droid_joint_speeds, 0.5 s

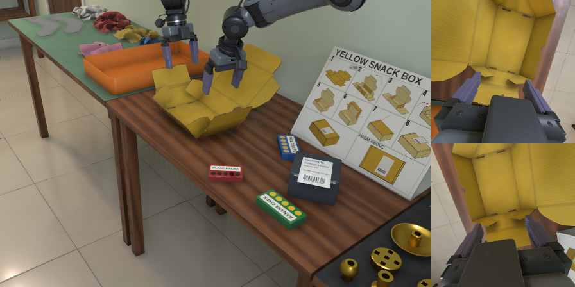R joints 42 46 -106 123 -39 -47 54, 168 -107 163, 0 25 -97, 100 -6 -1, 94. L joints 33 50 -94 123 -43 -46 47, 172 120 163, 0 -25 -97, -100 -3 1, 94. Torso joints 633. Base. Camera -537 -1030 666, 51 68 -52, 81 -58 4

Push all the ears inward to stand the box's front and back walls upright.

[-0.08, 0.08, -0.07, -0.07, 0.34, 0.06, -0.36, 0.00, -0.06, 0.08, -0.05, -0.07, 0.29, 0.08, -0.35, 0.00, 0.000, 0.000, 0.000, 0.000]
